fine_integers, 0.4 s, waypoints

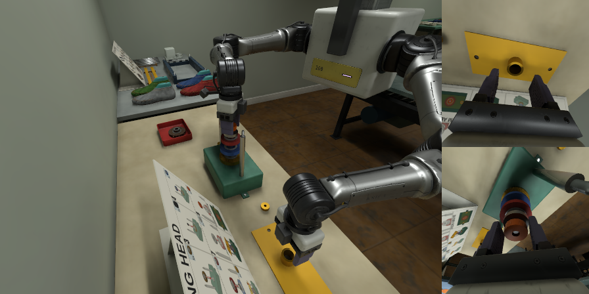R 580 -3 214, 0 0 -100, -82 -57 0, 48. L 639 349 76, 0 0 -100, 18 98 0, 58. Base. Camera 907 492 572, -40 -69 -60, -85 52 -4
57977,-256,21403,27825,-14552,50,4769,63946,34881,7585,2913,31280,-19,5812,0,0,0

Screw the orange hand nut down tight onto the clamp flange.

57966,-245,21405,31413,-509,49,769,63955,34847,7566,2920,31280,-22,5812,2,13,0
